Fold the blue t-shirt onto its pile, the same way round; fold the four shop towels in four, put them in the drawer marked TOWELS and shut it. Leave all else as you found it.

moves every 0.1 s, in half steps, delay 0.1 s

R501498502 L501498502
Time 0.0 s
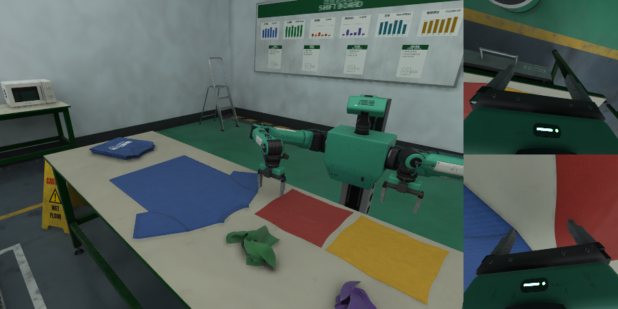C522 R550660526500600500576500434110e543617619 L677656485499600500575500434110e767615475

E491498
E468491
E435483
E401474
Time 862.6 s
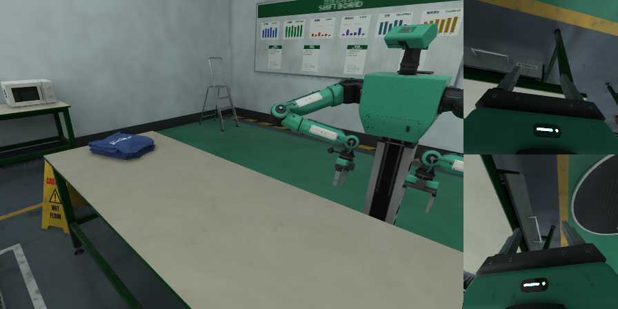C522 R635659539479595478566531569085e567584594 L695659488478595478572501431086e786612453

done
